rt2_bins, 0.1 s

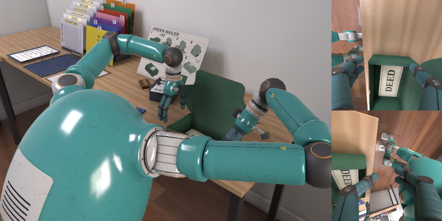R 340 -239 904, -37 37 -85, -92 -28 28, 36, tips 0 -27 146, 12 26 146, -12 26 146. L 435 59 876, 2 0 -100, 100 0 2, 102, tips 0 60 146, 12 -59 147, -12 -60 147. Base. Camera -345 -609 1487, 64 58 -51, 67 -74 0

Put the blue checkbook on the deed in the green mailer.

0 128 128 128 128 128 128 182 128 128 128 128 128 128 128 128 128 126 149 128 128 129 133 48 128 128 128 128 128 128 128 128 128 128 128 128
